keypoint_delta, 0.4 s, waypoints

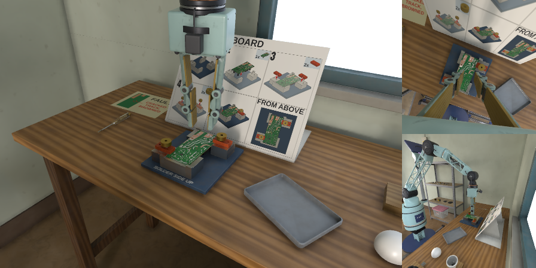R 7 316 606, 1 100 3, 95 0 -31, 36. Camera 440, 1 51 86, 100 -1 0

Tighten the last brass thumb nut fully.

R479498496495501460502499537
